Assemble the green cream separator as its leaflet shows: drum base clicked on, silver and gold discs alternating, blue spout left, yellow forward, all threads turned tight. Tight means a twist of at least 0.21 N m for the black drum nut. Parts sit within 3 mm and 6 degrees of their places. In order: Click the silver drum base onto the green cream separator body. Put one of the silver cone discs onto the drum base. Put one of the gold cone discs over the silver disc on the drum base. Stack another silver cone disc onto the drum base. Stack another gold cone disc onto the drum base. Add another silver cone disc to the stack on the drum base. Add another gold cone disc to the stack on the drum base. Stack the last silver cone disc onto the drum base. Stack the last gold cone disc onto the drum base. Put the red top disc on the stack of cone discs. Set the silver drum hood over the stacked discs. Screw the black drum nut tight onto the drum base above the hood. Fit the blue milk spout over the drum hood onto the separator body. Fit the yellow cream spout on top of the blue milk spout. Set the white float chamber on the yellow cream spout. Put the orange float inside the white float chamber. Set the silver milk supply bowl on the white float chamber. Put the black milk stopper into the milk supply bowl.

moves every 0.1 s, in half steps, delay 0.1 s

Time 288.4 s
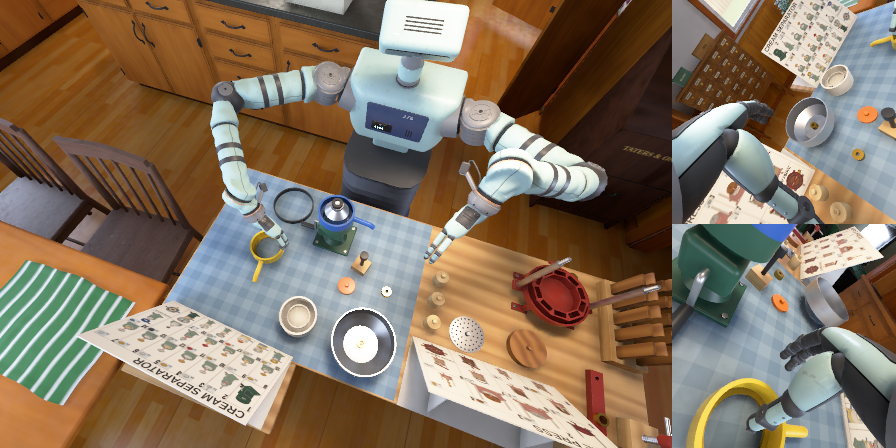C562 R459719352499600500576501435062t512497605i517576606m504568605e427651434 L568658324500600500569500573081t513530590i518392591m504391593e652641357

Rt500503500i500495500m500495500
R502496501i500503500m500505500
Rt500496500i500510501m500519500
Rt500490499i500515500m500524500
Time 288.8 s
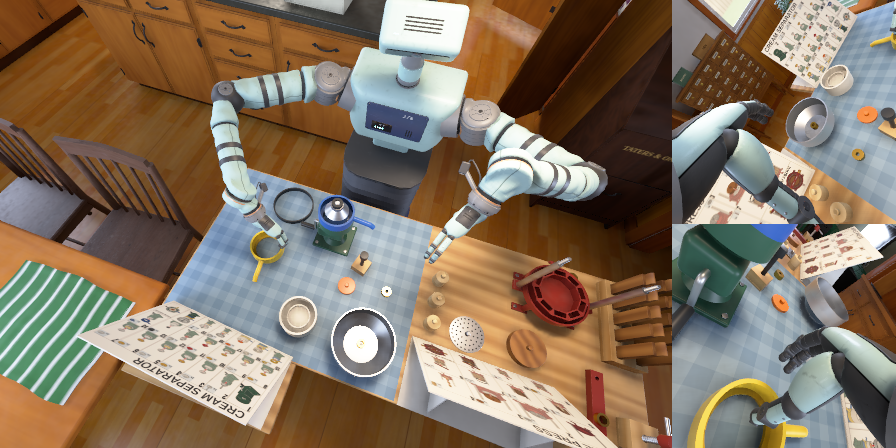C562 R459719353499600500576501434057t513501605i517574605m504567606e427651434 L569657325500600500569500573081t513530590i518392591m504391593e652641357

Rt500485496i500517496m500523497
Rt500484493i500516492m500520493
Rt500483491i500518489m500516491
Rt498484490i500516489m500516490
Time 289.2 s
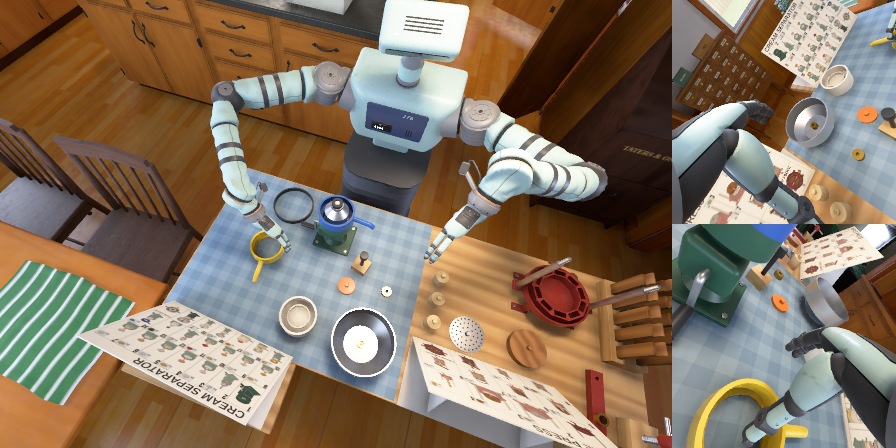C562 R459719352499600500576501435080t513484600i517594601m504595602e427651434 L568658324500600500569500573081t513530590i518392591m504391593e652641357

Rt500489491m500511492
Rt501494495
Rt501498497
hold
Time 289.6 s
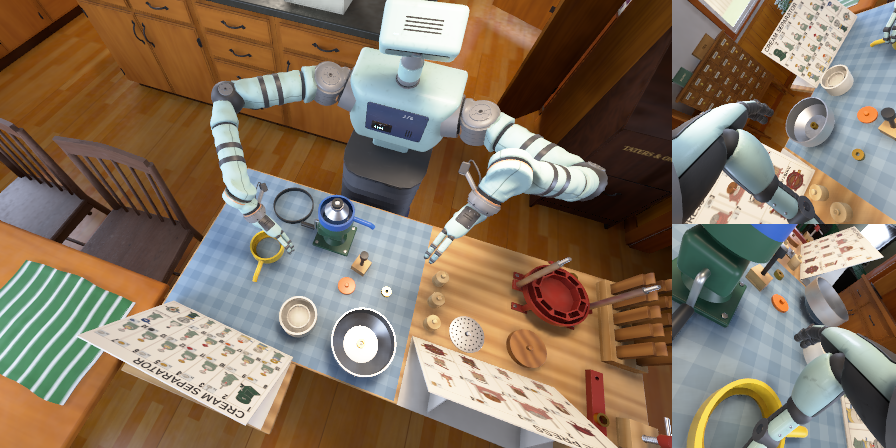C562 R459719352499600500576501435080t513471591i517607592m504608592e427651434 L568658324500600500569500573081t513530590i518392591m504391593e652641357

Ri500501500
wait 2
R499498502500516500500 L534498491
R494498501500532500500 L570498478
R496496502500538500500 L591496472
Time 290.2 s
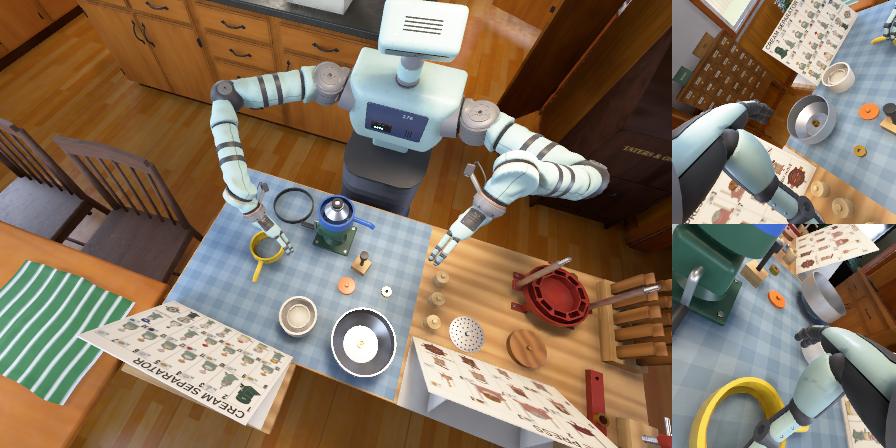C562 R458719352499600500570501428080t513471590i518608592m504609592e427651434 L573658323500600500569500573081t513530590i518392591m504391593e654641359

R498496503500538500500 L596496471
R496496502500538500500 L591496472
R494498501500536500500 L577496475
R493498500498536499500 L546498484
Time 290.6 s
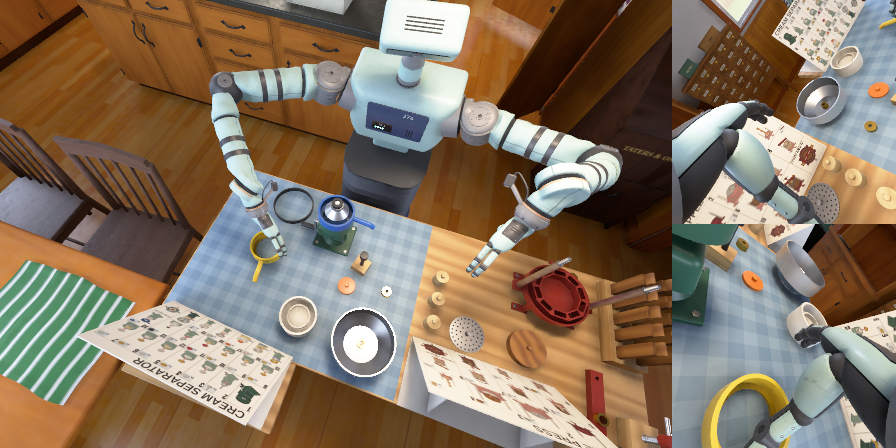C562 R457719353500600501546501411080t513471590i518608592m504609592e427646437 L593657316500600500569500573081t513530590i518392591m504391593e666640370

R492498502498538499500 L515498495
R493498503500538500500
R494498501500538500500
R496498502500538500500
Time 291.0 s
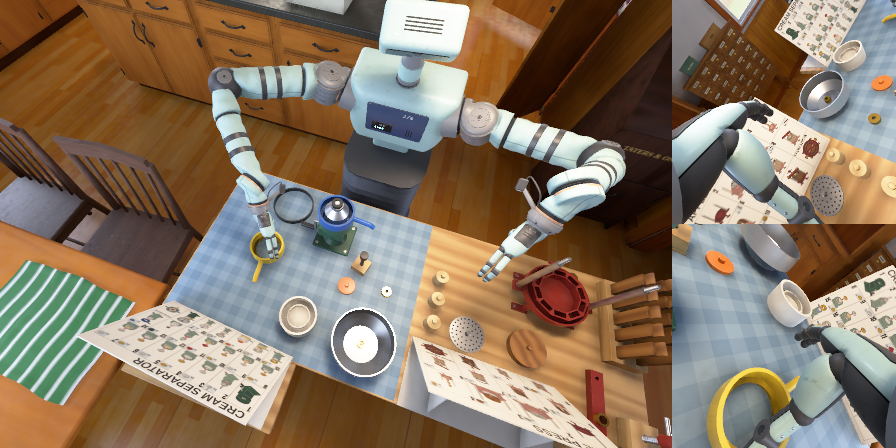C562 R456719352500600500520500402080t513471590i518608592m504609592e427643437 L597657314500600500569500573081t513530590i518392591m504391593e668640373

R496496502500538500500
R494498501500538500500
R494498501500538500500e504500486
R496498502500538500500
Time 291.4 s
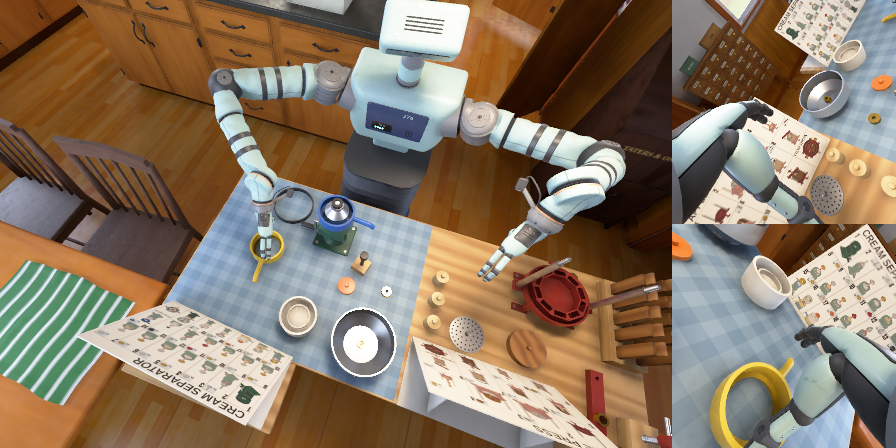C562 R455719352500600500491500400080t513471590i518608592m504609592e427644437 L597657314500600500569500573081t513530590i518392591m504391593e668640373

R494496501500538500500
R493498503500538500500
R494498501500538500500
R494498501500538500500
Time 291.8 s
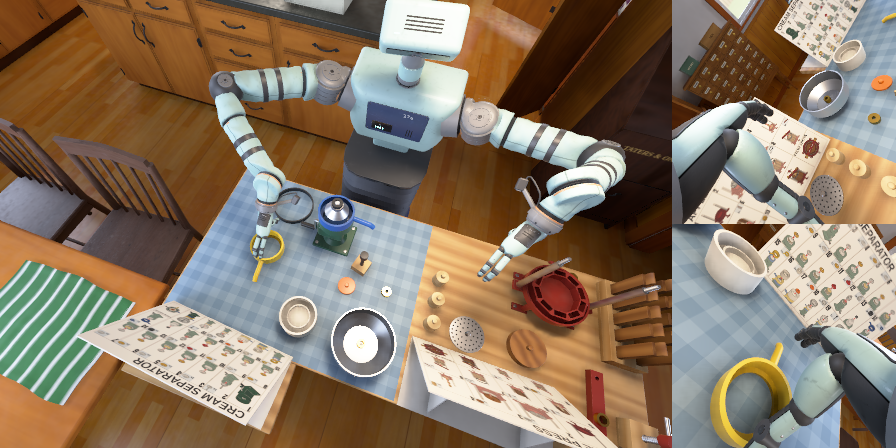C562 R453719353500600500463501407080t513471590i518608592m504609592e428644434 L597657314500600500569500573081t513530590i518392591m504391593e668639373

R493498503499538502500
R495498504499538502500
R493498503500538500500
R494498501500538500500
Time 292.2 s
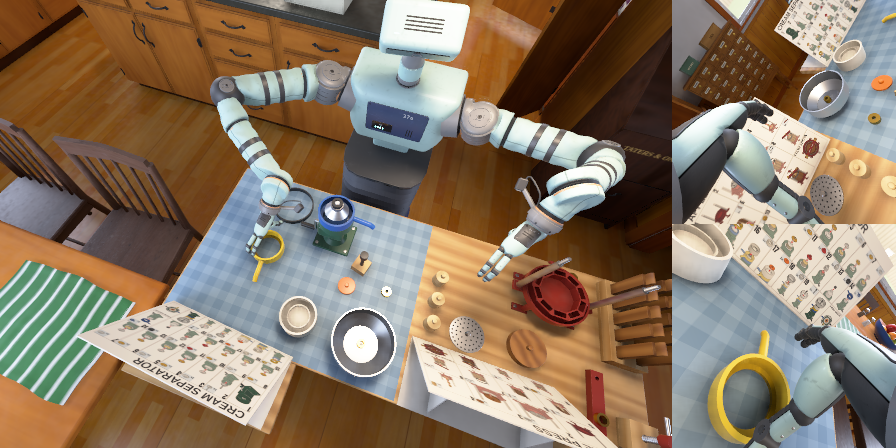C562 R452719353500600500438500422080t513471590i518608592m504609592e429645430 L597657314500600500569500573081t513530590i518392591m504391593e668639373

R494498501500538500500
R494498501500536500500e515494469
R494498501500536500500
R496498502500538500500
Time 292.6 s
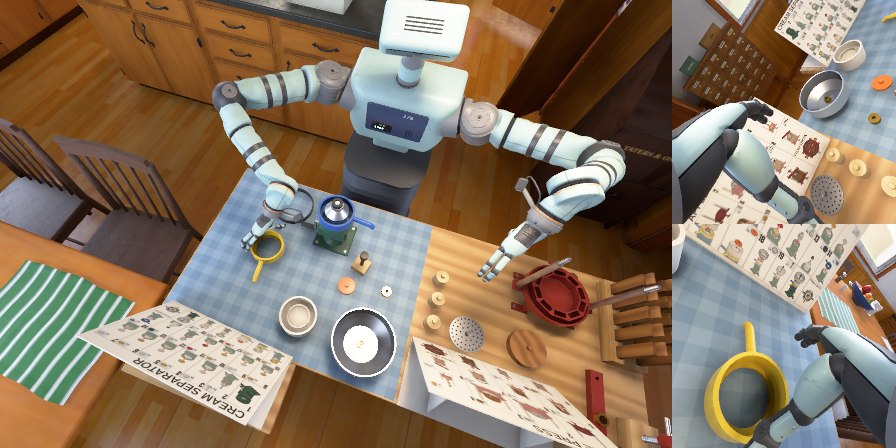C562 R450720352501600500418500442080t513471590i518608592m504609592e431645424 L597658314500600500569500573081t513530590i518392591m504391593e668640373

R496498502500538500500
R496500502502538501500
R496504502502536501500
R496516502500530500500
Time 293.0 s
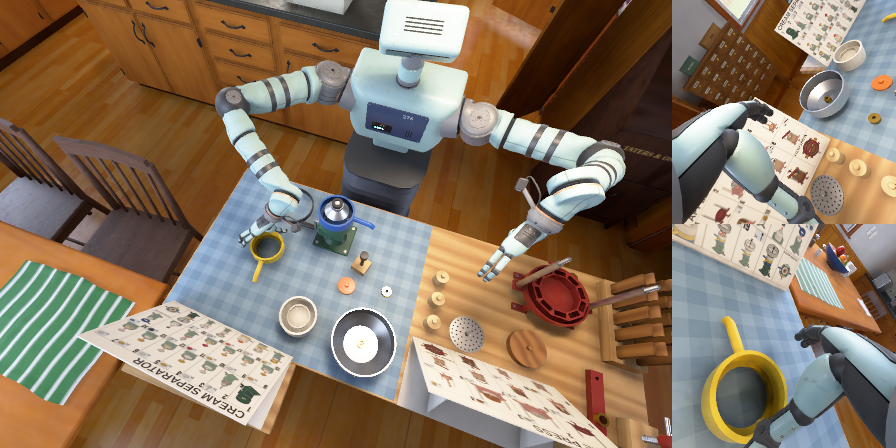C562 R450720353500600500405500468080t513471590i518608592m504609592e435644418 L597657314500600500569500573081t513530590i518392591m504391593e668640373

R496526502499522502500
R496518502499512502500
R499504502
R501498503
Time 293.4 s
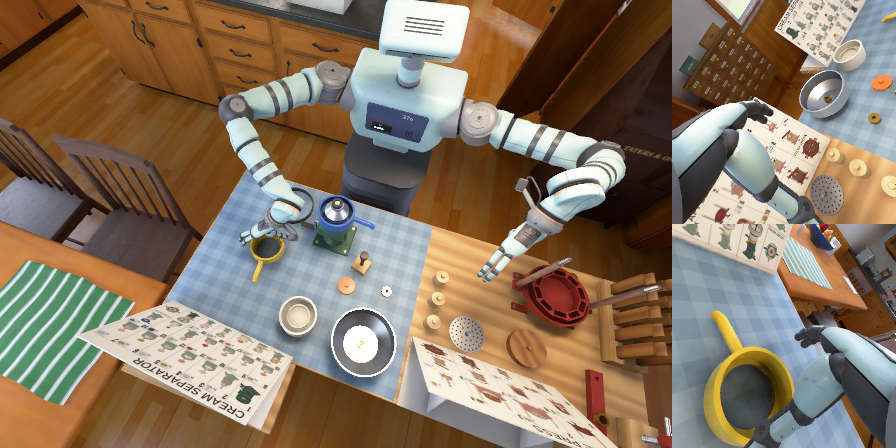C562 R449724352500600500402500482080t513471590i518608592m504609592e437646414 L597658314500600500569500573081t513530590i518392591m504391593e668640373

hold
R501498503
R501506503
R498516503501500498500
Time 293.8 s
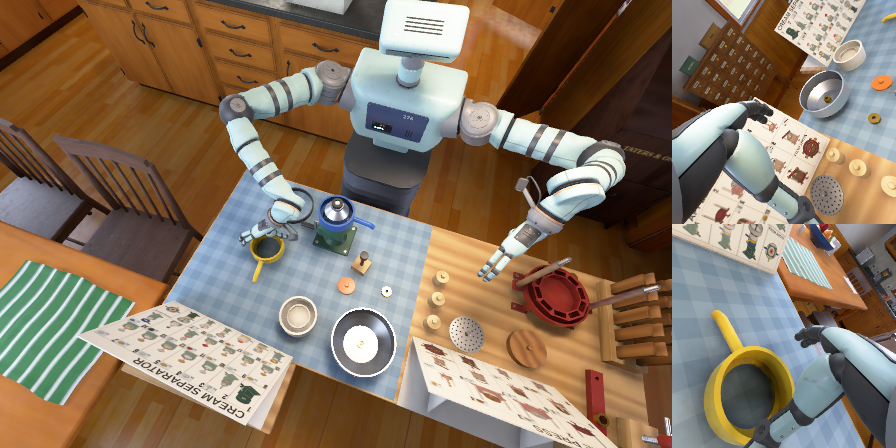C562 R449725352500600500402500482080t513471590i518608592m504609592e437646414 L597657314500600500569500573081t513530590i518392591m504391593e668640373

R498524503
R501526503
R501528503
R499526502
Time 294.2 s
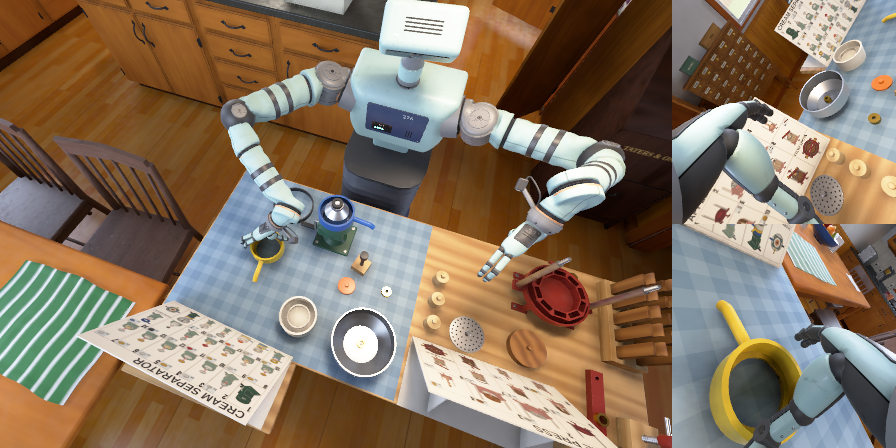C562 R449731353500600500402501482080t513471590i518608592m504609592e438650413 L597657314500600500569500573081t513530590i518392591m504391593e668640373

R499520502
R501512503
R501504503
hold
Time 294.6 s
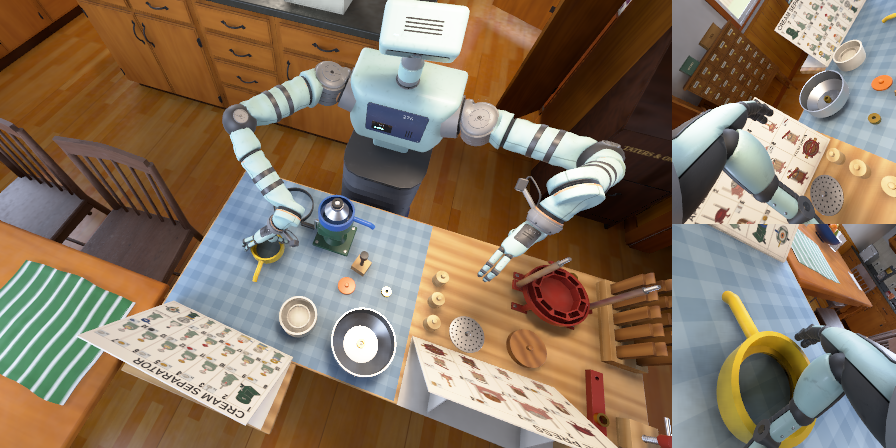C562 R449735353500600500402501482080t513471590i518608592m504609592e438653412 L597657314500600500569500573081t513530590i518392591m504391593e668640373

hold
Rt500502502i500495503m500498502
Rt500504504i500493505m500496504
Ri500493505m500495504
Rt500503503i500495504m500495504
Ri500495504m500495504
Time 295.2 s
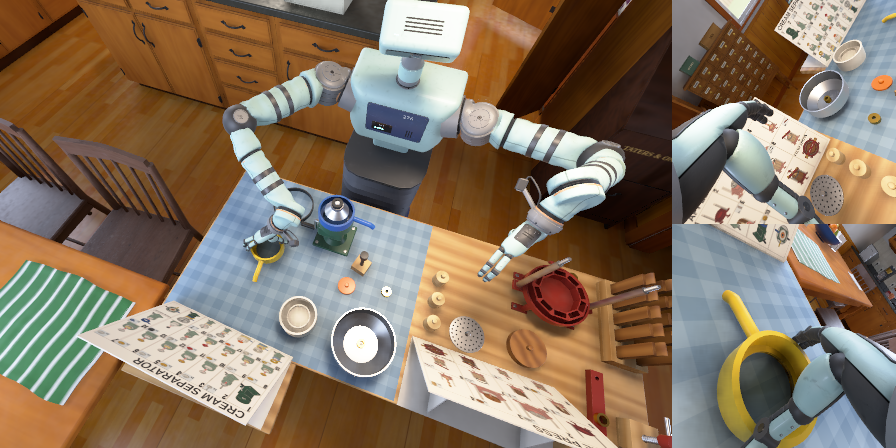C562 R449735353500600500402500482080t512474593i517603596m504605595e438653412 L597657314500600500569500573081t513530590i518392591m504391593e668640373

Rt500498498i500499500m500495503
Rt500497497m500495504
Rm500494503
Rm500495503
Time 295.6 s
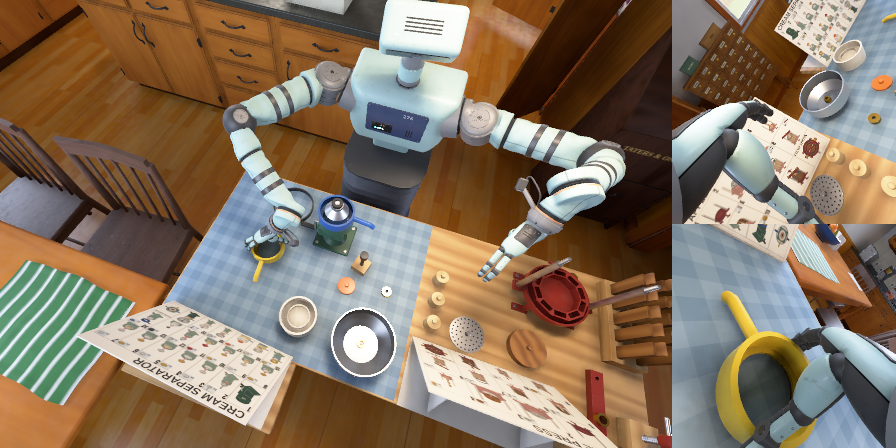C562 R449735353500600500402500482080t513473593i517600597m504600600e438653412 L597657314500600500569500573081t513530590i518392591m504391593e668640373

Ri500501499m500494503
Rt500502502i500499500m500499500
Rt500510506i500493503m500496500
Rt500518510i500487505m500493501
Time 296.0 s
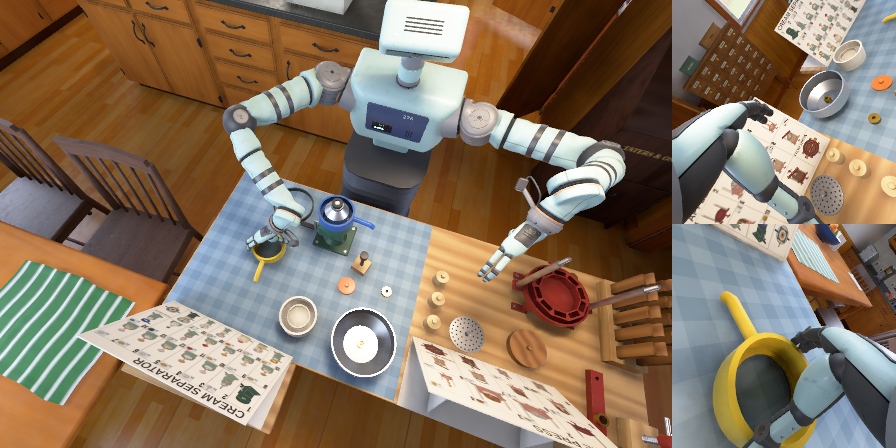C562 R449735353500600500402500482080t513471592i518601596m504595602e438653412 L597657314500600500569500573081t513530590i518392591m504391593e668640373

Rt500520509i500486505m500490501
Ri500486505m500485503
Rt500519508i500485506m500484504
hold
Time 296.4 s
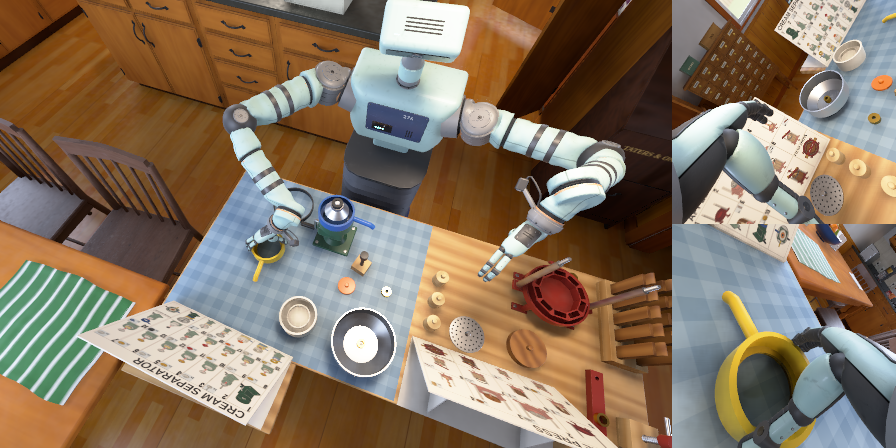C562 R449735353501600500402501482080t514478597i518597598m504597601e438653412 L597657314500600500569500573081t513530590i518392591m504391593e668640373

Rt499517506i499484505m500483503
hold
R499500502
R499494502t496516505i500484505
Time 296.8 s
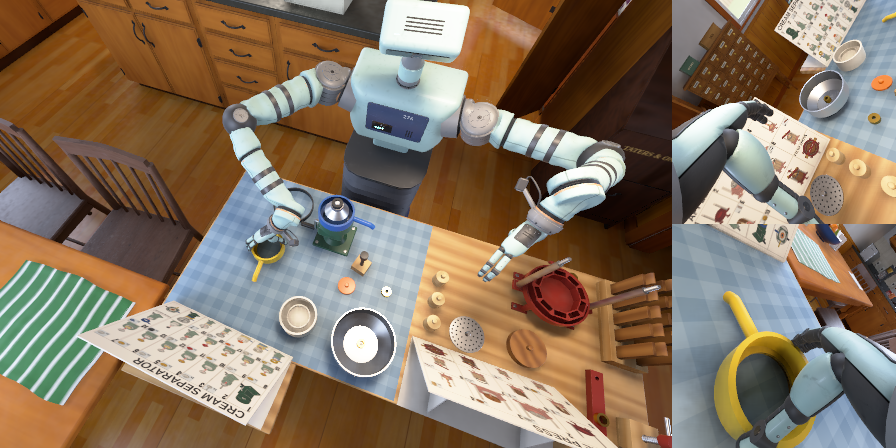C562 R449735353501600500402501482080t515478597i517597599m503596602e438653412 L597658314500600500569500573081t513530590i518392591m504391593e668640373

R499484502
R501472503
R501466503t495514505i500483505m501482503
R501476503
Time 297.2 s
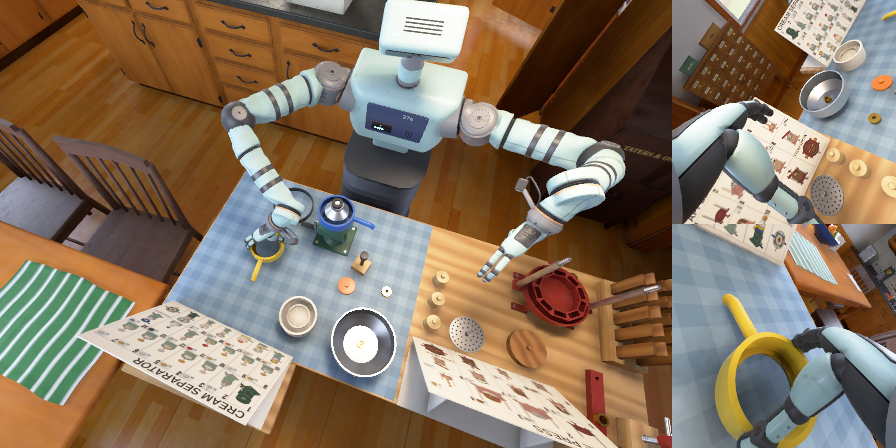C562 R449731353501600500402501482080t514479598i517597599m503597602e438651413 L597657314500600500569500573081t513530590i518392591m504391593e668640373

hold
hold
Rt497513505
hold
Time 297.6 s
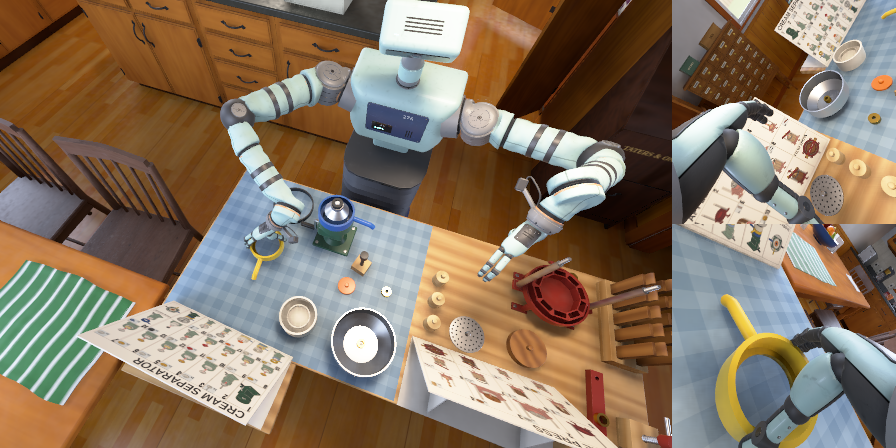C562 R449729353500600500402500482080t512478598i518597599m504597602e438649413 L597658314500600500569500573081t513530590i518392591m504391593e668640373

R501496503
Rt498512504 B500496500
B499486500
B499471500
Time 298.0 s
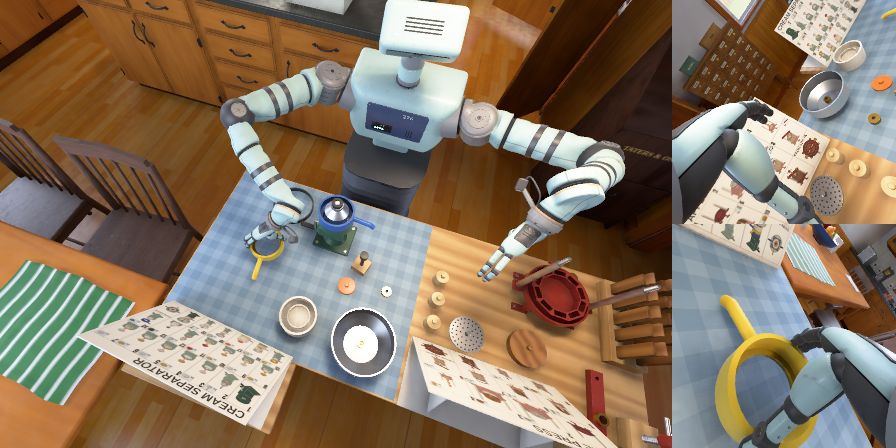C562 R448729353500600500402500482080t512478597i518596599m504596603e437649413 L597658314500600500569500573081t513530590i518392591m504391593e667640373

L487492509 B499458499
Rt497511504i499483505m500481503 B498448499
B498444499
B498444500
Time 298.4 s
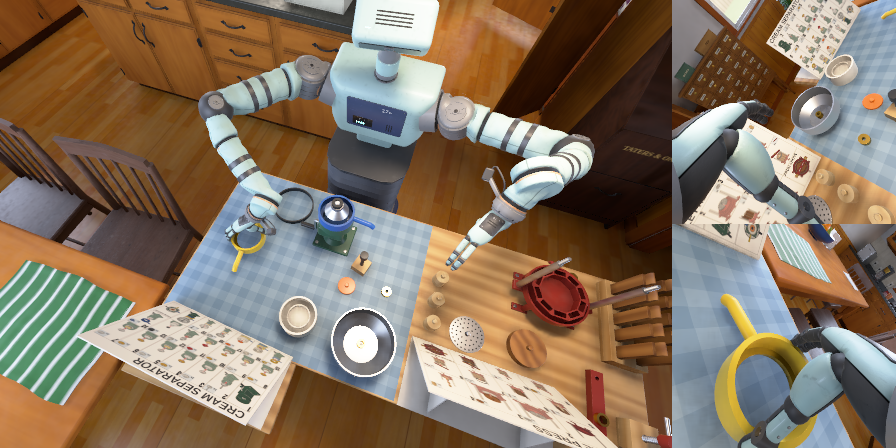C562 R429729361501600500402501482080t513478597i518596599m504596603e421649420 L577657322500600500569500573081t513530590i518392591m504391593e651640378

B498450500
B498460499
B499473499
B500488500
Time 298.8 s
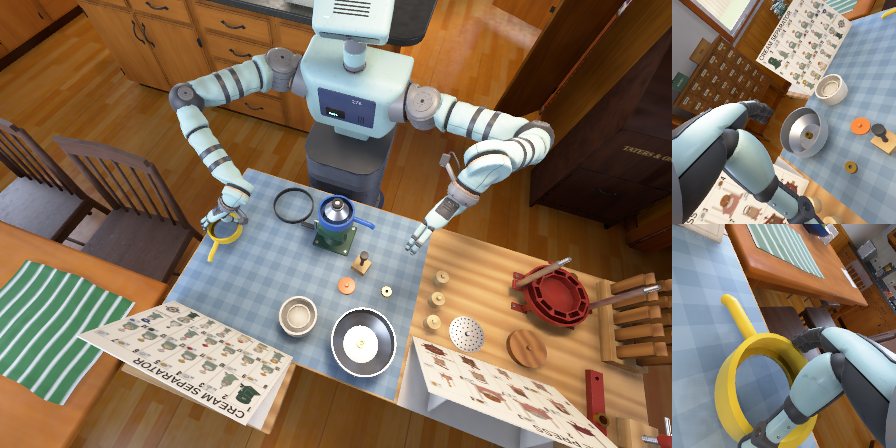C562 R410730369501600500402501482080t513478597i518596599m504596603e401649428 L557657330501600500569500572081t513530590i518392591m504391593e631640387

hold
hold
Rt498511504i499482505m501480503
hold
